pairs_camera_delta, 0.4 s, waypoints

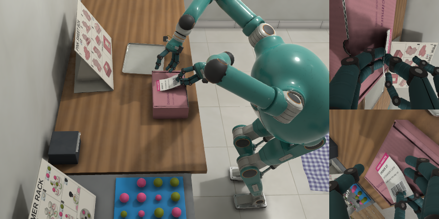R -5 -198 1738, -45 83 33, 63 3 78, 70, tips 0 -44 145, 12 44 147, -12 43 147. L 69 -141 1728, -90 36 25, -43 -57 -70, 0, tips 0 6 145, 12 -5 146, -12 -7 146. Base. Camera 2094, 3 -67 -74

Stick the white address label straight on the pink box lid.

R: position x=-15 y=-9 z=-14 rotation rx=-3.9 ry=-12.3 rz=-1.3 grip=-1 thumb thumb_x=+0 thumb_y=+0 thumb_z=+0 index index_x=+0 index_y=+0 index_z=+0 middle middle_x=+0 middle_y=+0 middle_z=+0 | L: position x=+1 y=+1 z=+1 rotation rx=+0.1 ry=+0.1 rz=+0.0 thumb thumb_x=+0 thumb_y=-21 thumb_z=-13 index index_x=+0 index_y=+17 index_z=-8 middle middle_x=+0 middle_y=+16 middle_z=-8 | base forward=+0 left=+0 turn_left=+0.0
